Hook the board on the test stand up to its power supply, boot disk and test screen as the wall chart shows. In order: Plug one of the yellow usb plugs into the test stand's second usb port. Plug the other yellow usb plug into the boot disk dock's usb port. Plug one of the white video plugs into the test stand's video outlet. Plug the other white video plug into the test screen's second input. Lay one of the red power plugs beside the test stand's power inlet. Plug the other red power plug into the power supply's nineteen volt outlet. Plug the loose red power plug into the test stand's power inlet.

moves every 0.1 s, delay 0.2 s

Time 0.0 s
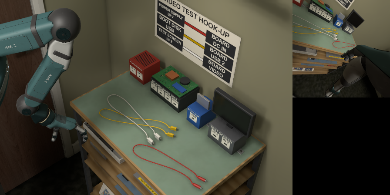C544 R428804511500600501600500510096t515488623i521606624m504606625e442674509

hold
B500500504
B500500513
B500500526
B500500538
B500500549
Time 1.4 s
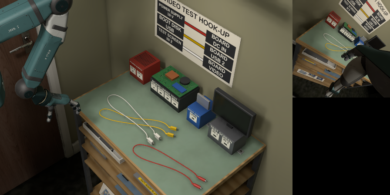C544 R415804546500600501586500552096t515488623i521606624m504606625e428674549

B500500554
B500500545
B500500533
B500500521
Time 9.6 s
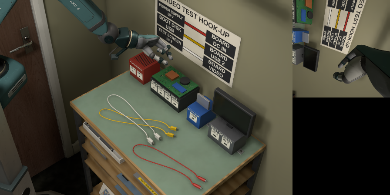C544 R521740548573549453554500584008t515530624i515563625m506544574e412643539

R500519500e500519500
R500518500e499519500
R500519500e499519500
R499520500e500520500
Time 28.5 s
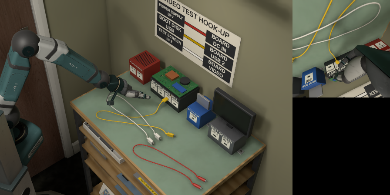C544 R505817577595524480498567574009t516529625i516564625m506543574e399720545

R524504462528526501500
R523504462528526500500
R522506463528525500500
R523515471525521499500
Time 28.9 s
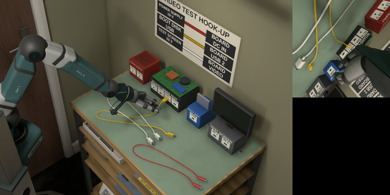C544 R515819560581541458531532590009t516530625i516564625m506543574e406723542

R523524481520516498500
R518527493511508499500
R512524502
R505514504
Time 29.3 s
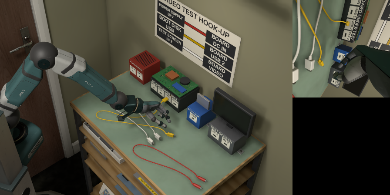C544 R526829549568557454556501583009t516530625i516564625m506543574e417730540

hold
hold
R500499501500500500500
R500501501
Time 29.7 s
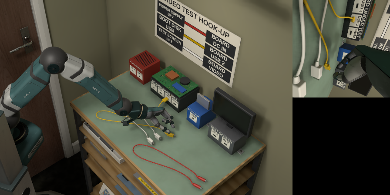C544 R527832550568557454556501583009t516530625i516564625m506543574e420733540

R500509500
R500517499
R500520499
R500518500
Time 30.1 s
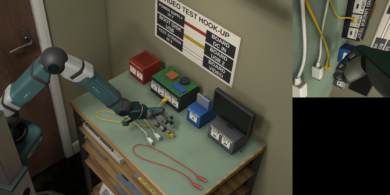C544 R527836550568557454556501583009t516530625i516564625m506543574e422735541

R500510500
hold
hold
Rt500506500i500495500
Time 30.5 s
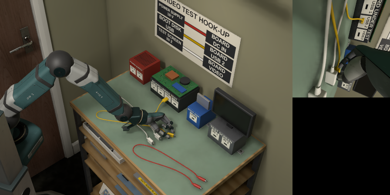C544 R527841550568557454556501583009t516530625i516564625m506543574e424738541

hold
Rt499506500i500495500
Rt499506500i500495500
Rt500506500i501495500
Rt500503499i500497499
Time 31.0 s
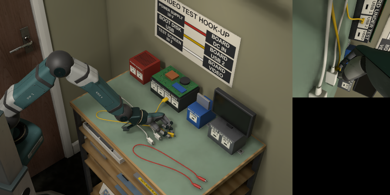C544 R527841550568557454556501583000t515536625i516559626m506543574e424738541

Rt501507497i501492497m500500499
Rt502512495i502488495m501500497
Rt501513495i502487495
Rt501514495m500500497
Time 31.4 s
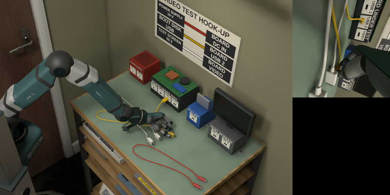C544 R527841550568557454556501583000t515537624i516557625m506543573e424738541

Rm500500497
Rt501513496m500500497
Rm500500497
R500497500
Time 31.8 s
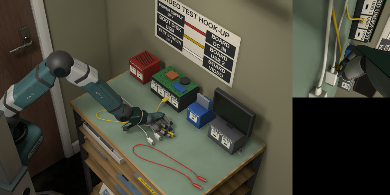C544 R527841550568557454556501583000t515538624i516557625m507543568e424738541

R500483500500500501500m500500497
R500470501497498502500
R502470502486492502500i502487495m500500497
R505479503476485501500
R507489504471482500500
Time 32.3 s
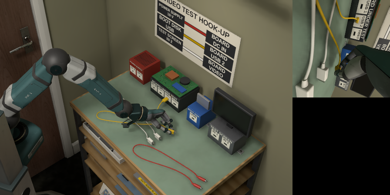C544 R527832550569555453553506584000t515538624i516557625m507544565e419732541

R507495504470481500500m500501499
R506498503470480500500
R507499503470480500500
R507499502470480500500
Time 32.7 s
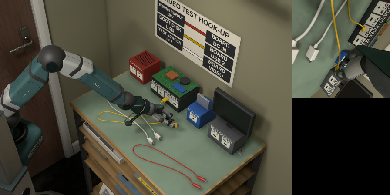C544 R531827552584532455526549583000t515538624i516557625m507544563e419732542

R507498502470479499500
R507498502471479499500
R507499502471479500500
R509500502471478500500
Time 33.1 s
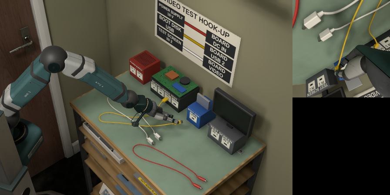C544 R534826554596514474504582558000t515538624i516557625m507545563e420734542

R511503503473479500500
R513510506480483499500
R513516508487489499500
R512519509494494500500
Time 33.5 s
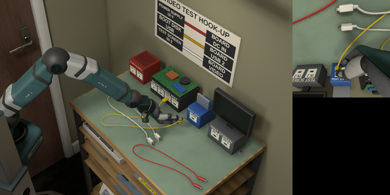C544 R539827556600508498493597525000t515538624i516557625m507545563e424737543

R510517508
R506510505500499500500
hold
hold
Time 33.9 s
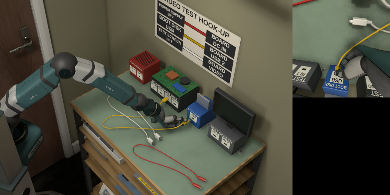C544 R544834560600508505491598516000t515538624i516557625m507545563e429743544

hold
hold
hold
hold
R503501502500499498500
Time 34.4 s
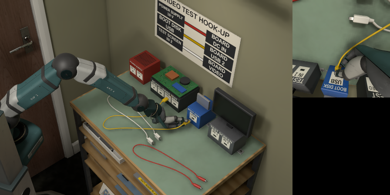C544 R544834561600508506491598516000t515538624i516557625m507545563e429743544

R506502503499499496500
R506502503499499496500
R504501503500499497500
R503500503500499498500
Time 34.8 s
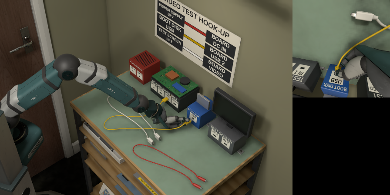C544 R546835562600504507495599515000t515538624i516557625m507545563e430745545

R502500502
R501500502
R501500502
R502500501
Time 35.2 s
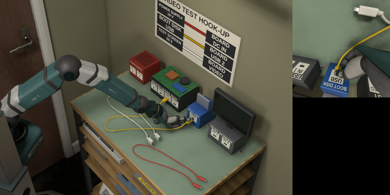C544 R547835563600502508497599515000t515538624i516557625m507545563e431746545

R502500501
R502500502
R503500502
R503500502
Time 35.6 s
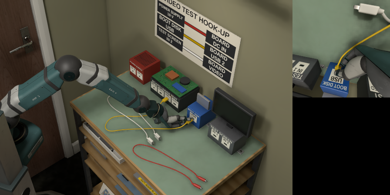C544 R547835563600502508497599515000t516538624i516557625m507545563e431746545

R503499502
R503499502
hold
hold
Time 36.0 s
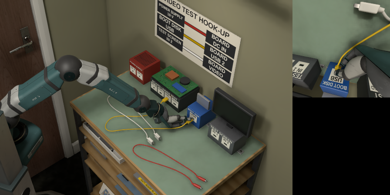C544 R547835563600502508497599515000t516538624i516557625m507545563e431746545

R504499502t501519492i504481492
Rt502524489i505476489
R505499502t501524489i502475488
R505500502
R505499504
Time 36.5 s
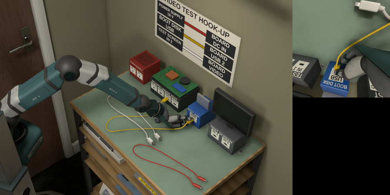C544 R548834563600502508497599515000t516539624i519557625m507545563e431746546

R505498505
R505498504500499499500
R506499504
R507499505
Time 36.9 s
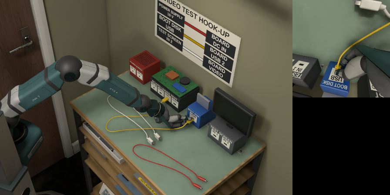C544 R548834564600502508497599515000t516539624i517557625m507545563e431747546

R507499505
R506499503
R506498502
R506498503t504523490m500501499
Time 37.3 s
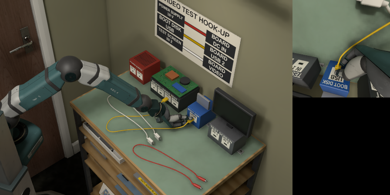C544 R549834564600502508497599515000t515539624i517556625m507545563e432747546

hold
R505498503
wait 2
R504499503
R502499502
R500500501500500500500
R499500500
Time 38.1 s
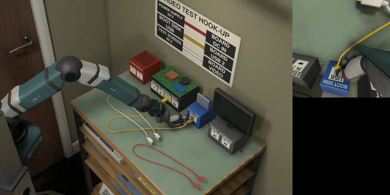C544 R549834564600502509497599515000t516539624i517556625m507546562e432747546

R498500499
R498500499
R498500499
hold
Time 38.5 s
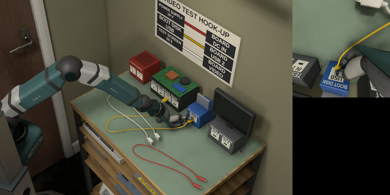C544 R549835564600502508497599515000t515538624i516557625m507546562e431747546

hold
R499500500t502512496i501487495
R499500501t501500500i500499500
Rt500498500i500502500
R500500501t500496500i500504500
Rt500493500i500507500m500500502
Rt500492500i499507500m500497504
Rt500495500i499504500m500497506
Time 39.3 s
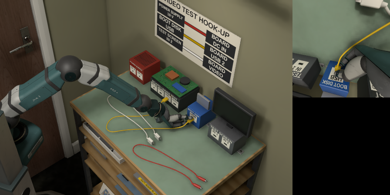C544 R549835564600502508497599515004t515534624i516561625m507546563e431747546

R498500499m500499505
R488500498i499501500
R478499496m500500502
R473495495503503500500m500500502
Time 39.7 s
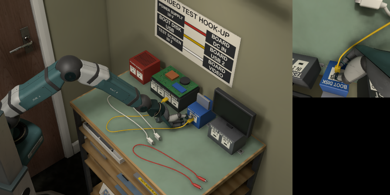C544 R547834564600502508497599515009t515529624i516564625m507543569e430745546

R473489494508506501500m500500502
R475480494515512503500m500500502
R478473494522517505500m500500502
R481470494525519505500m499500502
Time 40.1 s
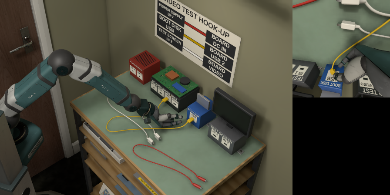C544 R535830561600504499497596528010t515529624i515565625m507543571e422736544

R483470494524519505500m499500502
R486475495520516504500m500501502
R490483496514511503500
R496491498507506502500
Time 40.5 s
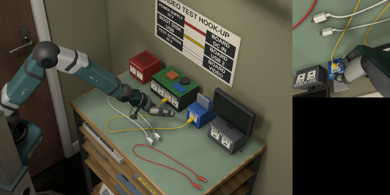C544 R526817557595517474503579561010t515529624i515565625m506543574e412727542

R499497499
hold
hold
R494502493508507499500
R486504485516514498500
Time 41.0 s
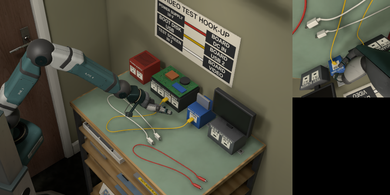C544 R525816557594519472504576564011t515529624i515565625m507544574e409725542

R480504480521517497500
R477505479525519496500
R476505479527520496500
R475505479527519496500
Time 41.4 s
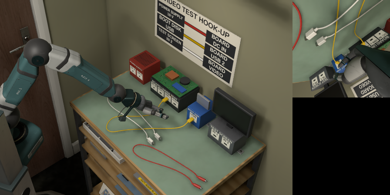C544 R519818549587525458521557579011t515529624i515565625m507544574e406723539

R473505481527518496500
R474507485527517496500
R484517492523513496500
R494527498516508497500
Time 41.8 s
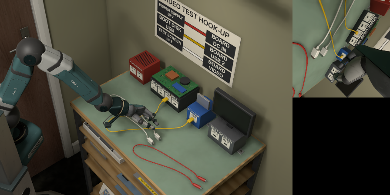C544 R507820541575541449548520586011t515529624i515565625m507544574e401720536

R502527502508503498500
R505520504
R504511504
hold
